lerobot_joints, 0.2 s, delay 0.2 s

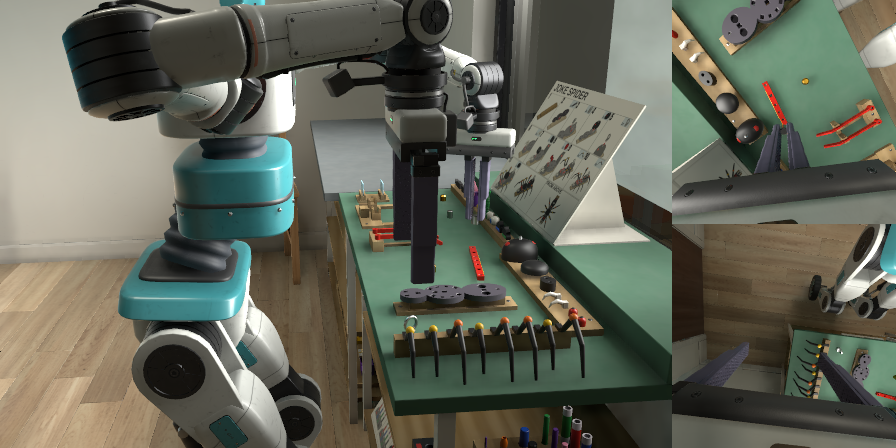R joints 48 106 -35 127 -73 95 -153, 281 -423 225, 0 0 -100, 0 100 0, 128. L joints 96 23 -104 88 -84 79 -52, 490 93 102, 0 0 -100, -90 43 1, 11. Torso joints 327. Base. Camera 161 -1146 497, 4 95 -31, 100 -5 -2
{"right_j1.pos": 48.2, "right_j2.pos": 105.7, "right_j3.pos": -35.0, "right_j4.pos": 127.1, "right_j5.pos": -73.1, "right_j6.pos": 94.9, "right_j7.pos": -152.7, "right_grip.pos": 100, "left_j1.pos": 96.3, "left_j2.pos": 23.4, "left_j3.pos": -104.3, "left_j4.pos": 88.1, "left_j5.pos": -83.6, "left_j6.pos": 78.7, "left_j7.pos": -52.1, "left_grip.pos": 9, "t1.pos": 327.4, "forward.pos": 0.0, "left.pos": 0.0, "turn_left.pos": 0.0}

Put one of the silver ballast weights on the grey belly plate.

{"right_j1.pos": 48.3, "right_j2.pos": 105.8, "right_j3.pos": -34.8, "right_j4.pos": 127.0, "right_j5.pos": -72.9, "right_j6.pos": 95.1, "right_j7.pos": -152.8, "right_grip.pos": 100, "left_j1.pos": 96.0, "left_j2.pos": 4.5, "left_j3.pos": -103.9, "left_j4.pos": 76.3, "left_j5.pos": -81.1, "left_j6.pos": 78.4, "left_j7.pos": -31.6, "left_grip.pos": 0, "t1.pos": 326.0, "forward.pos": 0.0, "left.pos": 0.0, "turn_left.pos": 0.0}
